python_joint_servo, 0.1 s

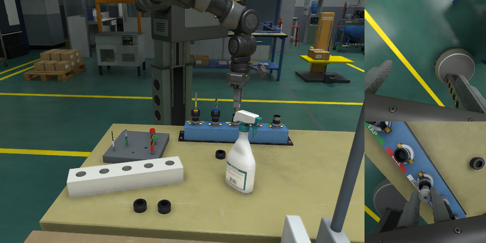R joints 97 19 -118 98 -64 3 -38, 520 -163 148, 0 0 -100, 44 -90 0, 20. L joints -6 133 7 113 -69 38 126, 375 510 441, 0 0 -100, 0 -100 0, 110. Torso joints 752. Base. Camera 1182 -933 503, -73 56 -39, 61 79 0
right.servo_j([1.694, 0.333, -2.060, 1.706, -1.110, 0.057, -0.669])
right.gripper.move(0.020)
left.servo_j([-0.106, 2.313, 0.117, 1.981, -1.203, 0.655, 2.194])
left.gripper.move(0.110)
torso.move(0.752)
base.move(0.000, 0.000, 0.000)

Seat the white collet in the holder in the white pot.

right.servo_j([1.658, 0.326, -2.072, 1.681, -1.091, 0.033, -0.685])
right.gripper.move(0.011)
